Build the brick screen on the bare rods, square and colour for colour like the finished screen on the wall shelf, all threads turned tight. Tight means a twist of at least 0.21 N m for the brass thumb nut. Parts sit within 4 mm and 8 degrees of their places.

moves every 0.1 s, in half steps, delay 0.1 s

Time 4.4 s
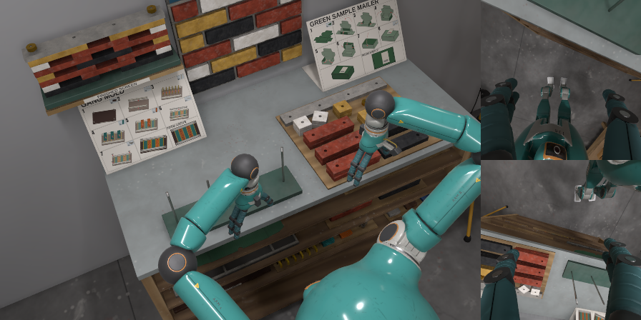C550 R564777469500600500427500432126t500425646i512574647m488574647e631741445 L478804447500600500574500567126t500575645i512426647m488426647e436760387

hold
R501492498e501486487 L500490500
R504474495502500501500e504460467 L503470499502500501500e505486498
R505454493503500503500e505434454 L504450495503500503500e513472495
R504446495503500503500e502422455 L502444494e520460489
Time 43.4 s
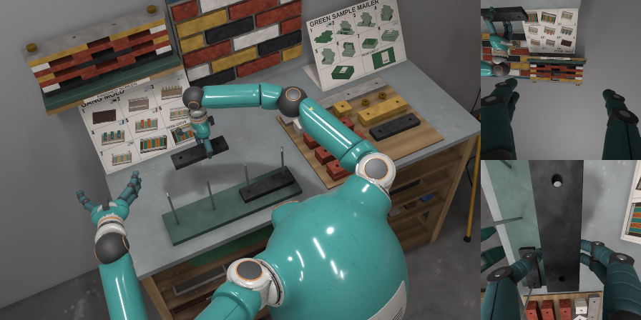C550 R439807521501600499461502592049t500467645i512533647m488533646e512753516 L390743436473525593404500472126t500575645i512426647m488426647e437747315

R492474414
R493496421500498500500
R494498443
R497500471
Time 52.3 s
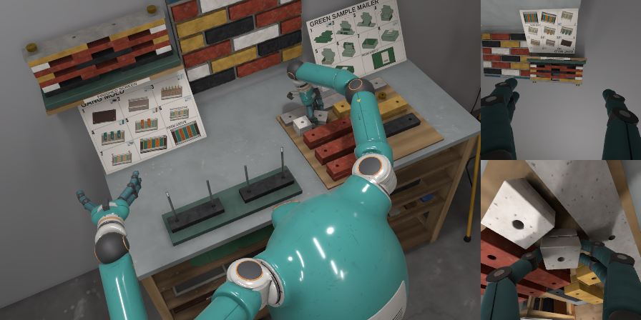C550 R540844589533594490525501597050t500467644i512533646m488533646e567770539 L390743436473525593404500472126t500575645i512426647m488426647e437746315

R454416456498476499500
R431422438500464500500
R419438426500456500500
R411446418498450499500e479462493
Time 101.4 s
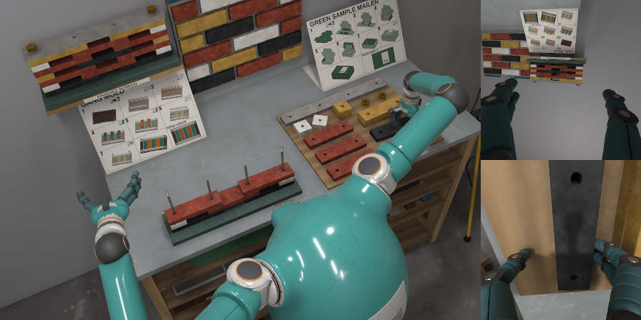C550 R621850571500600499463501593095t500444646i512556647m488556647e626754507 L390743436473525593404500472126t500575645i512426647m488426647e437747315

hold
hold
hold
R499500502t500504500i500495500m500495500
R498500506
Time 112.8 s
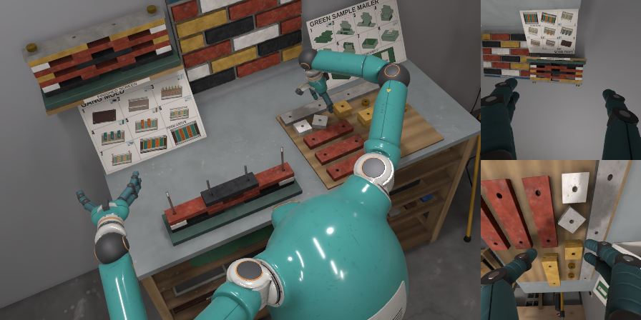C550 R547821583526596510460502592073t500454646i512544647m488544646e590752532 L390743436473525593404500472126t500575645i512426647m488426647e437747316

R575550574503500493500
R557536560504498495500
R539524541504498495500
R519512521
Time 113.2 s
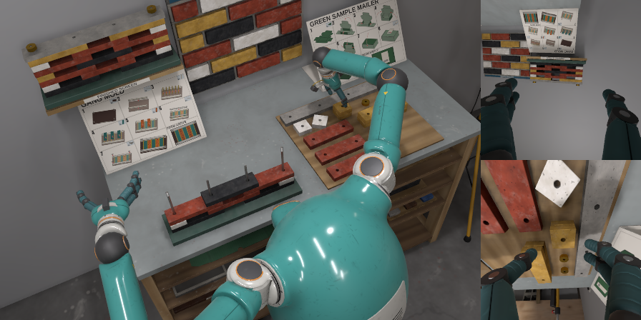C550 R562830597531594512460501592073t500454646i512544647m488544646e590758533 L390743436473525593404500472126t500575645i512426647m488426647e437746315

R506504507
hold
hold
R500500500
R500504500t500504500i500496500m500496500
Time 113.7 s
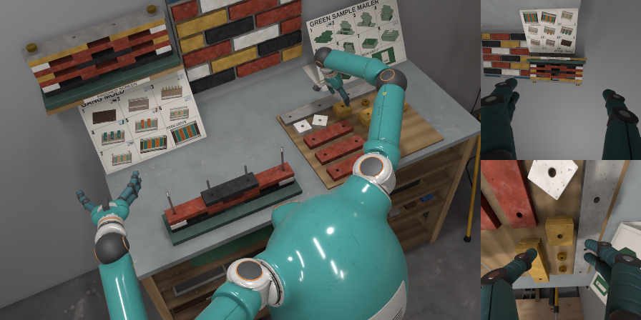C550 R563831599532594513460501591073t500454646i512544647m488544646e589759534 L390743436473525593404500472126t500575645i512426647m488426647e437746315

R501522498t500505500i500495500m500495500
R503540499t500505500m500495500
R502554501t500505500i500495500m500495500
R500558500t500505500i500495500m500495500
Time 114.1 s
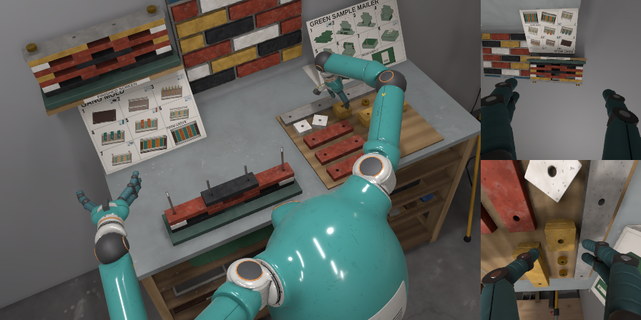C550 R564837599532594513460501591064t500459646i512540647m488540646e589761534 L390743436473525593404500472126t500575645i512426647m488426647e437746315

R500548500t500505500i500495500m500495500e491514505
R500532500t500505500i500495500m500495500e492506503
R500514500t500505500i500495500m500495500
Rt500501500i500495500m500495500
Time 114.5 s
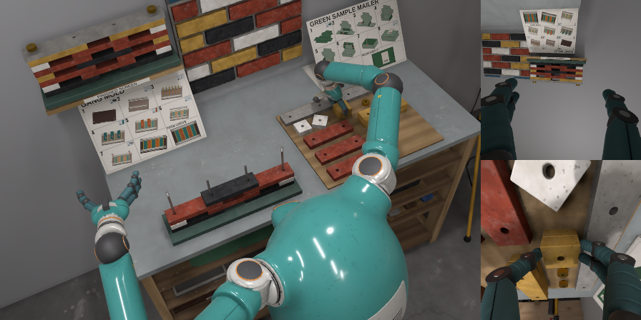C550 R564846599532594513460501591054t500464646i512535647m488535647e587764535 L390743436473525593404500472126t500575645i512426647m488426647e437747315

Rt500507499i500495499m500495499
R500502500t500521495i500484497m500485497
Rt500534488i500475493m500475493
R500496500t500536486i500473492m500473492
R500472500t500536485i500471491m500471491
R495442496t500536486
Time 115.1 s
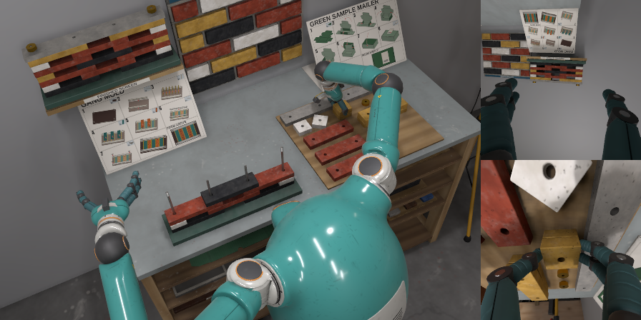C550 R564845599532594513460501591049t500467645i512533647m488533646e587764535 L390743436473525593404500472126t500575645i512426647m488426647e437747315

R473420477500492500500t500535486
R447412455500484500500
R425418437500478500500
R412432427498474499500e499468491
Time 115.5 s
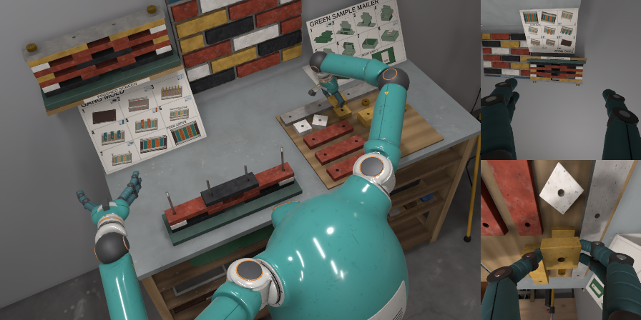C550 R556828593530594516453501588049t500467645i512533647m488533646e590758533 L390743436473525593404500472126t500575645i512426647m488426647e437747315

R407438423498470499500e487466494
R407440423500470500500
R408440421500470500500
R407440423498470499500
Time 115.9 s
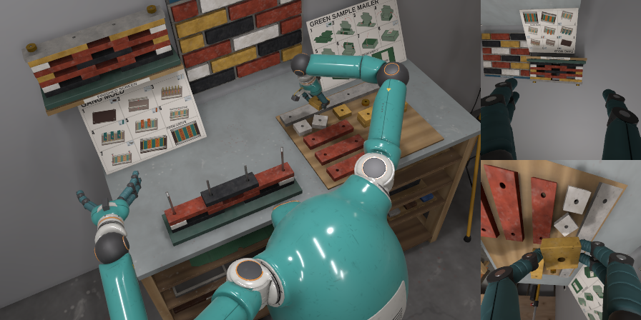C550 R536814576526594522434500575049t500467645i512533647m488533646e589751531 L390743436473525593404500472126t500575645i512426647m488426647e437746315

R407440423498472499500
R405444422498472499500e445472502
R404452419500470500500e437468499
R401462416500470500500e429472498
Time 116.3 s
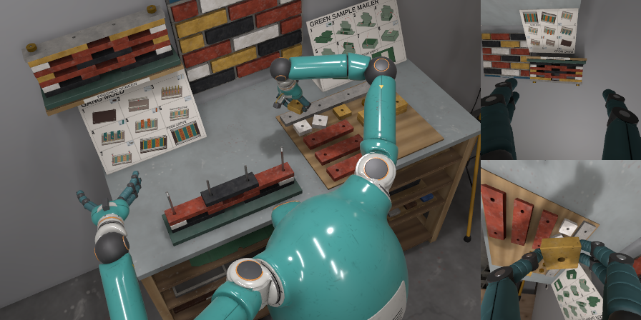C550 R516802560521594527419501559049t500467645i512533647m488533646e579746532 L390743436473525593404500472126t500575645i512426647m488426647e437746315

R399478415498470499500e425480498
R398490414498470499500e413486495
R396498414500470500500e410490492
R396496414499472502500e407490484
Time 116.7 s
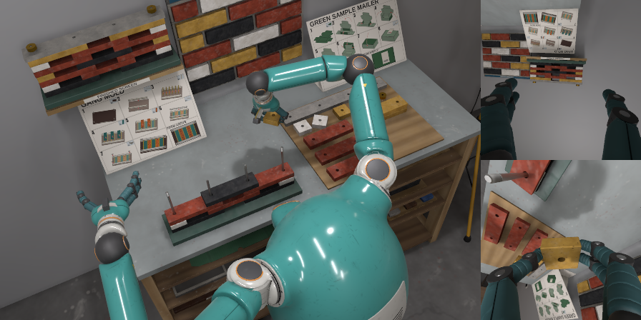C550 R494798541515594531408502539049t500467645i512533647m488533646e562741531 L390743436473525593404500472126t500575645i512426647m488426647e437746315

R398502413497472501500e402494480
R398498414499470502500e403494471
R396502414500470500500e400498463
R396496414502470501500e403500456
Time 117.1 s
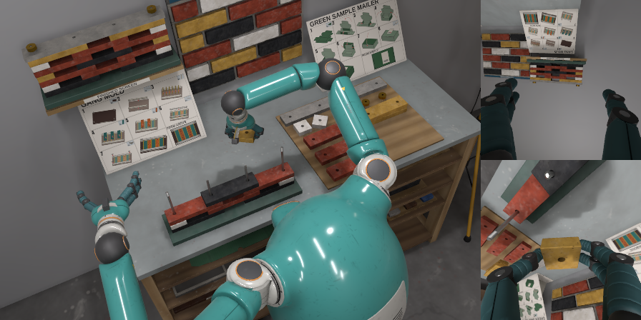C550 R472798523508594532402502518049t500467645i512533647m488533646e541739527 L390743436473525593404500472126t500575645i512426647m488426647e437747316

R396500414500470500500e404504450
R398502414499470502500e409504443
R398500414499470502500e413506434
R398498414499470502500e416510427
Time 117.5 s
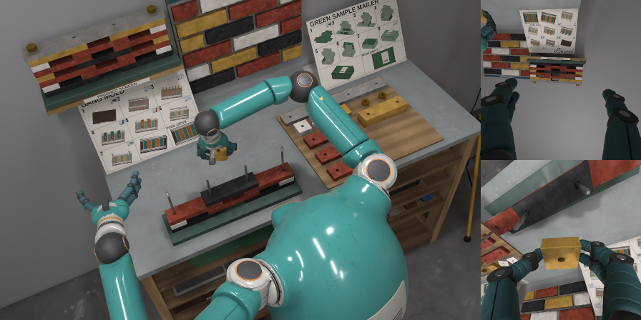C550 R449798504500595533400501496049t500467645i512533647m488533646e520740516 L390743436473525593404500472126t500575645i512426647m488426647e437747316

R398500414500470500500e416514416
R398502414502470501500e421518409
R399500417501470503500e429520402
R405500422501472503500e437524399
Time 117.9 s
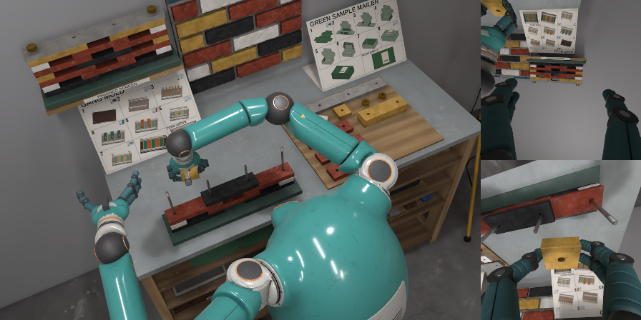C550 R427798485493595531403501474049t500467645i512533647m488533646e502743498 L390743436473525593404500472126t500575645i512426647m488426647e437746315

R425498437501478503500e453522408
R448500458499484502500
R473494482
R491502496
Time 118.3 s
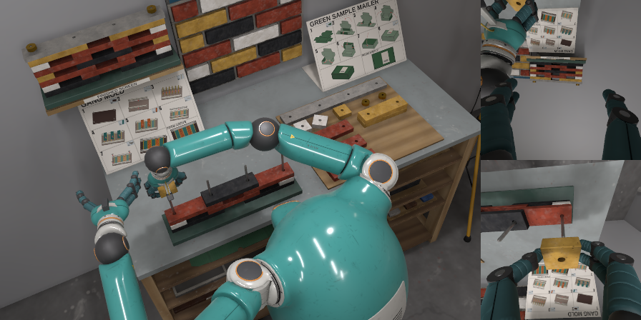C550 R412798473488595529408501461049t500467645i512533647m488533646e491747478 L390743436473525593404500472126t500575645i512426647m488426647e437746315

hold
hold
R501506498500498500500
R502514496
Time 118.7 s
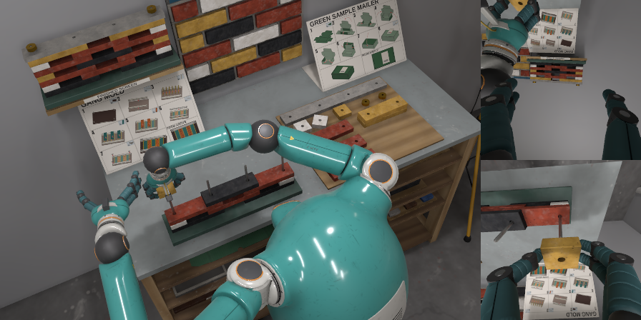C550 R412799473488595529408500460049t500467645i512533647m488533646e491748477 L390743436473525593404500472126t500575645i512426647m488426647e437746315

R501518498
R500520500
R500534500
R500552500
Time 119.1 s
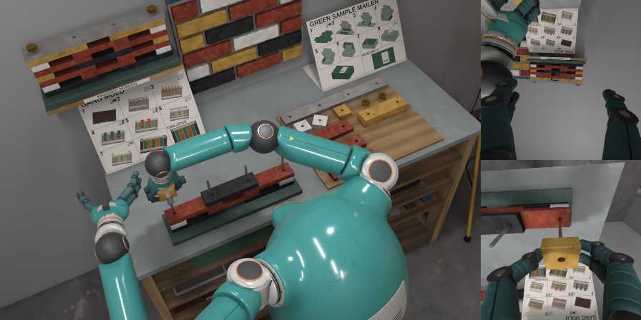C550 R412803473487595529408500460049t500467645i512533647m488533646e490750478 L390743436473525593404500472126t500575645i512426647m488426647e437746315

R500566500
R500572500
R500574500e496532509
R500572500e495530507
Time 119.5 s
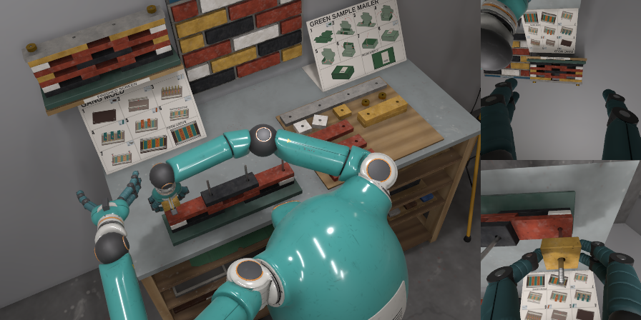C550 R412817472488595529408500460049t500467645i512533647m488533646e489756481 L390743436473525593404500472126t500575645i512426647m488426647e437746315

R501562498
R502550501
R500530500
R500520500
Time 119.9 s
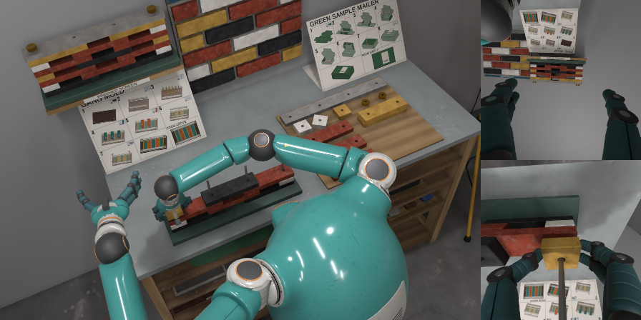C550 R412830472488595529408500460049t500467645i512533647m488533646e489763482 L390743436473525593404500472126t500575645i512426647m488426647e437747315

R500510500
hold
hold
Rt500518496i500484497m500485497
Rt500499500i500499500m500499500
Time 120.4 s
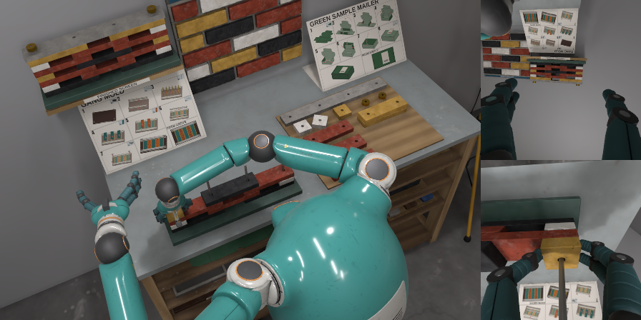C550 R412832472487595529408500460049t500467645i512533647m488533646e488764482 L390743436473525593404500472126t500575645i512426647m488426647e437746315

Rt500499500i500501500m500501500
R500496500t500498500i500503500m500503500
R500474500t500498500i500504500m500504500
R500444500t500493500i500508500m500508500
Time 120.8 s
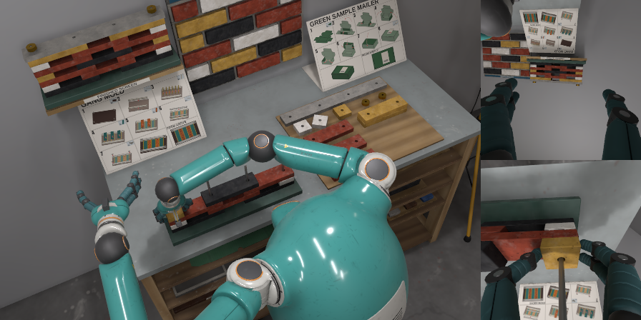C550 R412831472488595529408500460055t500464645i512536647m488536646e488764482 L390743436473525593404500472126t500575645i512426647m488426647e437746315

R500408500t500490500i500509500m500508500
R503388503t500492500i500506500e509438489
R518384514t500496500
R537396529
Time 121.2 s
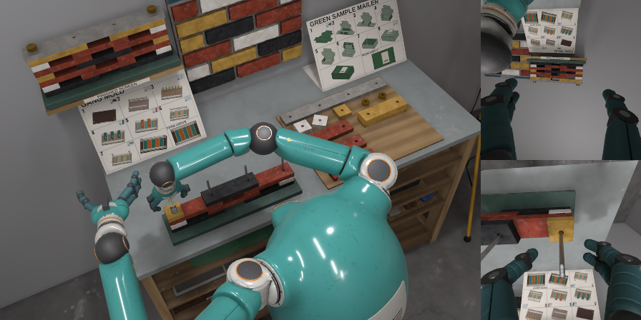C550 R413811473487595529408500460072t500455645i512544647m488543646e490755481 L390743436473525593404500472126t500575645i512426647m488426647e437746315

R565438552
R587474570e570462606
R600496582e582472612
R601500583e588482603
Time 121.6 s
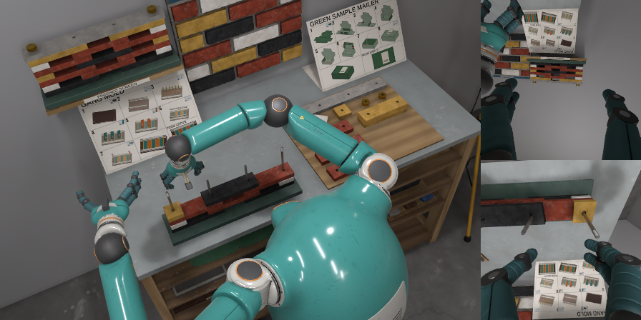C550 R427798485487595530409500459072t500455645i512544647m488544646e501744496 L390743436473525593404500472126t500575645i512426647m488426647e437746315

R604502582e594490595
R602502581e598494581
R602498581e604496571
R602502581e608500562
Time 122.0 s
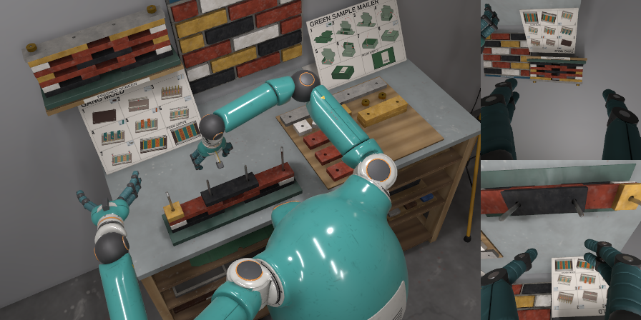C550 R449798503486594530409499459072t500455645i512544647m488544646e521740517 L390743436473524593404500472126t500575645i512426647m488426647e437746315

R603502584e611504555
R601500583e616504544
R602500581
R602498581
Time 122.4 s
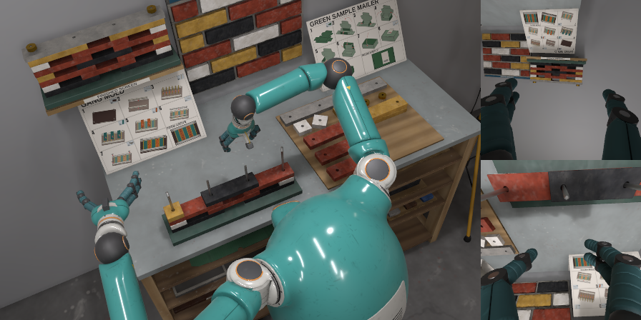C550 R471798521486594530409499459072t500455645i512544647m488544646e546741529 L390743436473525593404500472126t500575645i512426647m488426647e437747315

R601500583
R600500582
R601502583
R602502581e609512484
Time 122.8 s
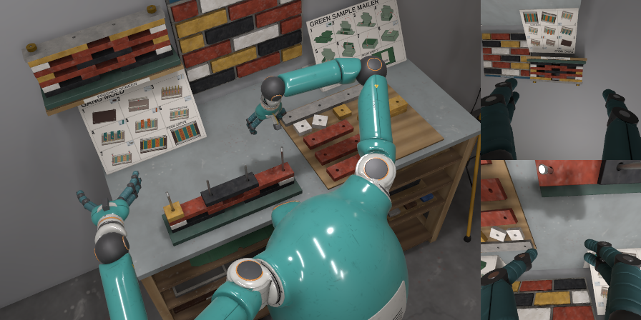C550 R493798538486594530409500460072t500455645i512544647m488544646e572744533 L390743436473525593404500472126t500575645i512426647m488426647e437746315

R600510580e602510476
R599522580e593512472
R597536579
R593546577
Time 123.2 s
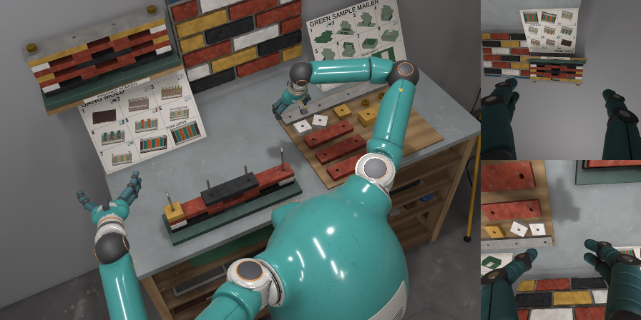C550 R515802556487594530409500460072t500455645i512544647m488544646e595747528 L390743436473525593404500472126t500575645i512426647m488426647e437746315

R590552574
R591560572
R591562572
R588562573
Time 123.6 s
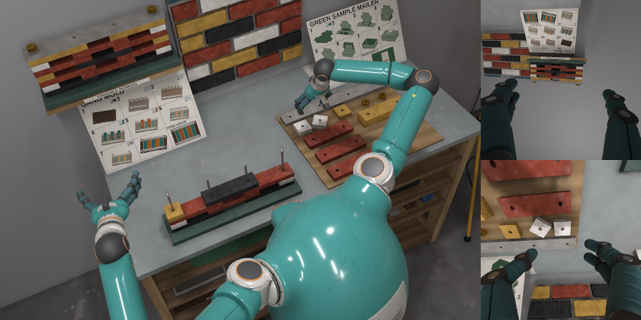C550 R535813572487595530409500460072t500455645i512544647m488544646e609751522 L390743436473525593404500472126t500575645i512426647m488426647e437747315

R588562573
R589562571
R587560570
R583558566
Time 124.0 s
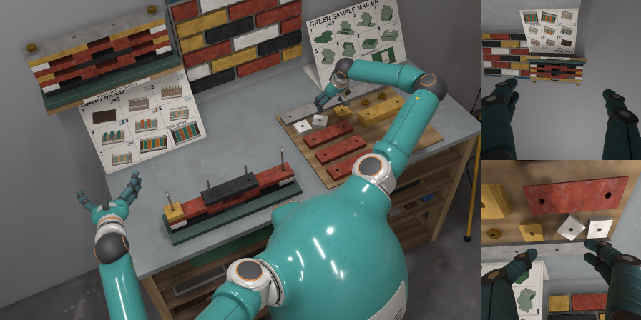C550 R554827587487595530408500460072t500455645i512544647m488544646e614754519 L390743436473525593404500472126t500575645i512426647m488426647e437746315

R567546553
R547532538
R524516519
hold
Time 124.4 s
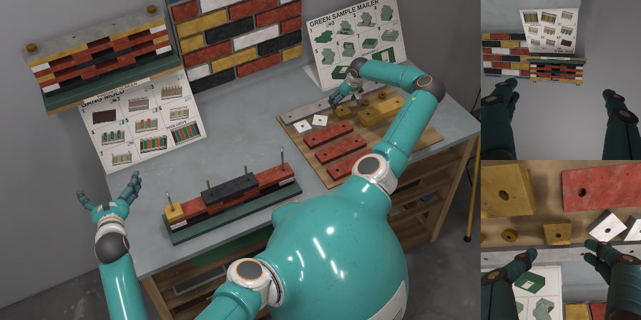C550 R567836597486595530408499460072t500455645i512544647m488544646e614756520 L390743436473525593404500472126t500575645i512426647m488426647e437746315

hold
R498500499
hold
hold
R500522500t500505500i500495500m500495500
